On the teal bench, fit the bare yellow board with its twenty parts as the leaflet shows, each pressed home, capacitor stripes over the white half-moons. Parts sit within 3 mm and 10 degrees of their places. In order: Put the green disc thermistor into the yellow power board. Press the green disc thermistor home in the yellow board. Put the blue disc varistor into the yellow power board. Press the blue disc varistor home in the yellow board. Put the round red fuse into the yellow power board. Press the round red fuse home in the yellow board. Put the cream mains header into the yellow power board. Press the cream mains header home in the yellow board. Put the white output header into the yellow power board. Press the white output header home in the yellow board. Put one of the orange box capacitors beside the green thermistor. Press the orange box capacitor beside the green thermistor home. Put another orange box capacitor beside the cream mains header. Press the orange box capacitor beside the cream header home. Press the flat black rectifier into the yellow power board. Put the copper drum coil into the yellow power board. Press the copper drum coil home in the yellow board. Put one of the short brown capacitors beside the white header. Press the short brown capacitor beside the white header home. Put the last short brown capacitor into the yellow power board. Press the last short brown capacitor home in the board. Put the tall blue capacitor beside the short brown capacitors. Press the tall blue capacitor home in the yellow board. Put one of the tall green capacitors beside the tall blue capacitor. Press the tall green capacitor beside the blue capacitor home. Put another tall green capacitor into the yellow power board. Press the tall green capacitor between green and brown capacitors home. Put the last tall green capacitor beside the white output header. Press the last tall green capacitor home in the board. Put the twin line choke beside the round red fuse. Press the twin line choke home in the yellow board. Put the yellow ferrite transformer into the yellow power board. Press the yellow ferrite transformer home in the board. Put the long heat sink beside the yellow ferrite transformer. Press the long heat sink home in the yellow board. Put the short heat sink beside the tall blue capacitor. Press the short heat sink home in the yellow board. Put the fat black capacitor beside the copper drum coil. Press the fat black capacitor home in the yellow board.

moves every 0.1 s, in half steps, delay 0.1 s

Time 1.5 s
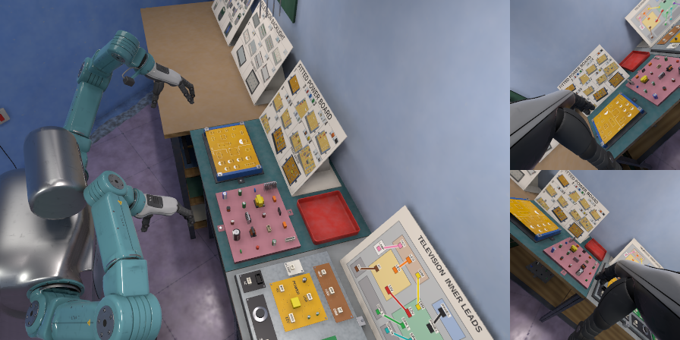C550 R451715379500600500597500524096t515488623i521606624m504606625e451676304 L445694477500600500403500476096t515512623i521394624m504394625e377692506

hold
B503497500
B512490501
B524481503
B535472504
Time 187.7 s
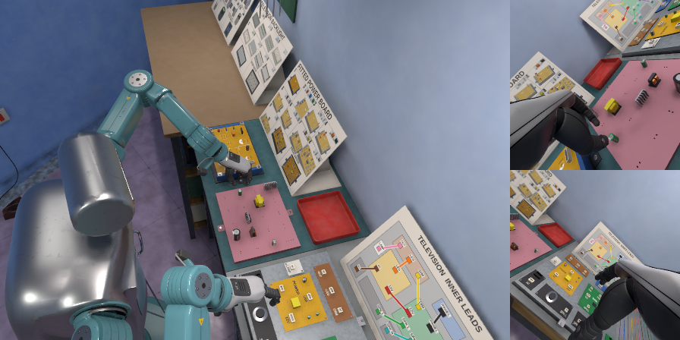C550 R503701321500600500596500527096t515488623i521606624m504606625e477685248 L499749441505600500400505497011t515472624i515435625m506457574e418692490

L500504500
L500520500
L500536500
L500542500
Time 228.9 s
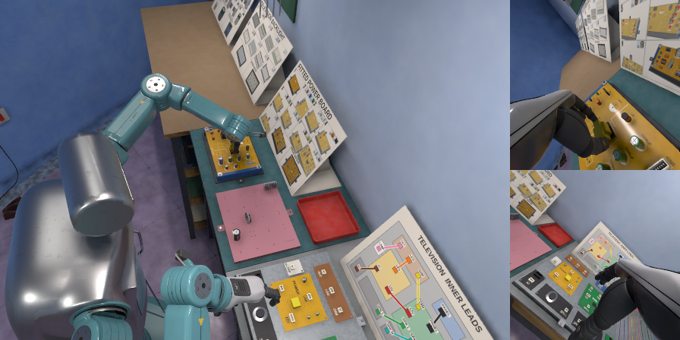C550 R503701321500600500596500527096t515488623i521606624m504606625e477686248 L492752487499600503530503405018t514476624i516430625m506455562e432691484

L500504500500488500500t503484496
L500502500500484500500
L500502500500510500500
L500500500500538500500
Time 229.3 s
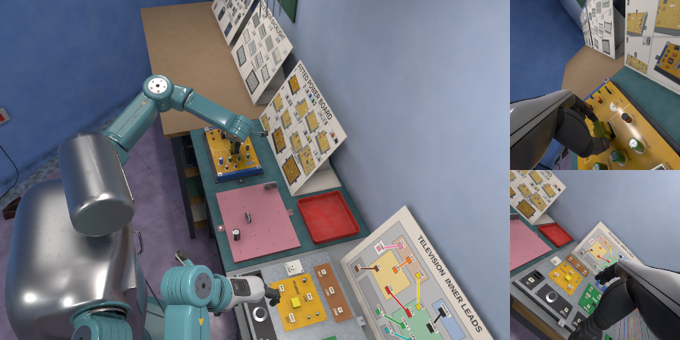C550 R503701321500600500596500527096t515488623i521606624m504606625e477686248 L492753487499600503536503407018t514476624i516430625m506455562e434691484

hold
L500500500500504500500
L502500501500486500500
L502500501500482500500
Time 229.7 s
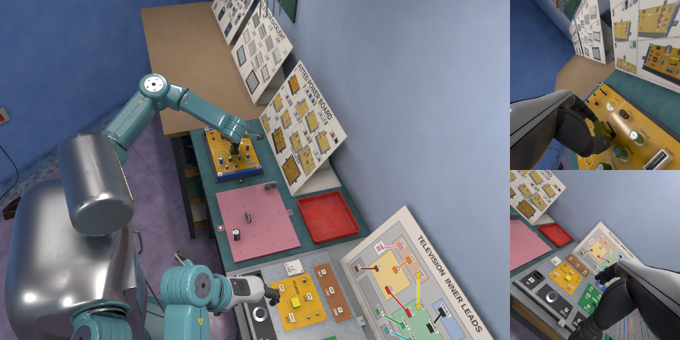C550 R503701321500600500596500527096t515488623i521606624m504606625e477686248 L492753487499600503523503403018t516476624i515430625m506455562e430692485

L500500500500486500500
hold
hold
Lt500488497i501511498
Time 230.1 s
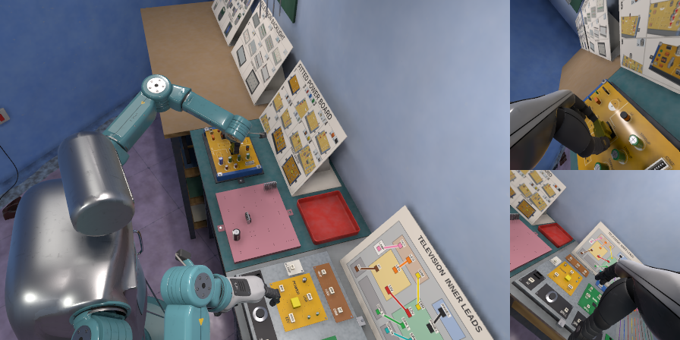C550 R503701321500600500596500527096t515488623i521606624m504606625e477686248 L492753487499600502530503405018t516476624i515430625m506455562e433692484

L499502502t500496499i500504499
Lt500501500i500499500
Li500499500
Lt501501500i501498500
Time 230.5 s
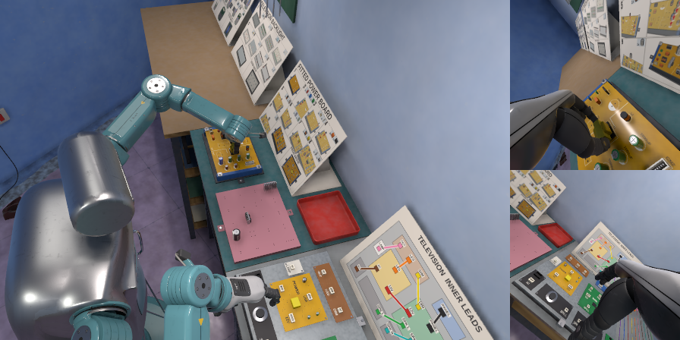C550 R503701321500600500596500527096t515488623i521606624m504606625e477686248 L492753487499600502530503405021t515477624i515429625m506455562e432692484

Lt500502500i500498500
Li500498500
Lt501502500i500499500
L500498500i500501500m500500501
L500484500502504501500t500502500i500500501m500501505e499486497
L500470500504506500500t499497500i500501501m500502512
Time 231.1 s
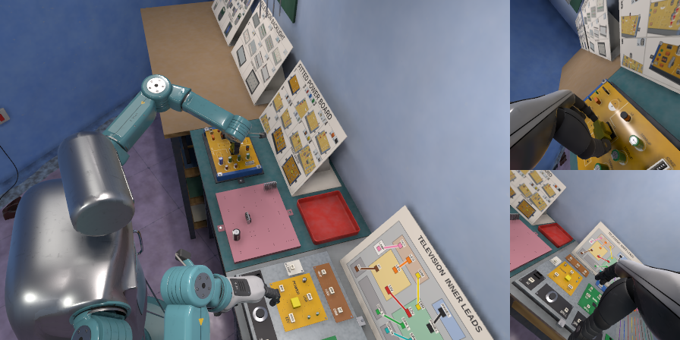C550 R503701321500600500596500527096t515488623i521606624m504606625e477686248 L492753488499600502530503405024t516480624i515427625m506455562e432692484

L500476500t499491500i500506500
L500492500t499488500i500512500
Lt500488500i500513500m500499502
Lt500497500i500505500
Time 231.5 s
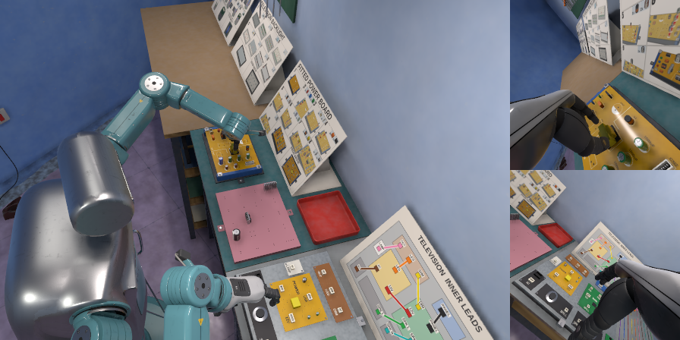C550 R503701321500600500596500527096t515488623i521606624m504606625e477685248 L492749488499600504528504404013t515473624i515432626m506457574e432690484

Lt501495498i501505498m500500499
Lt500499500i501504500m499500500
Lt500497500i500503500m499500500
Lm500500501
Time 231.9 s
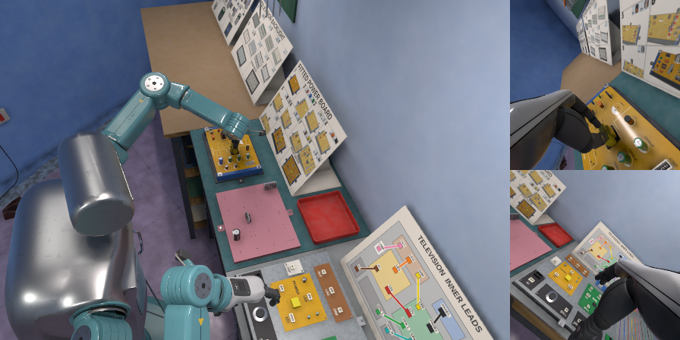C550 R503701321500600500596500527096t515488623i521606624m504606625e477685248 L492749488499600504528505404003t515466624i516441625m506457574e432690484

Lt500499500i500502500
Lt500496499i501506499m501500499
L500506500t500499500i500501500m500500499
L500514500i500499500m499500500
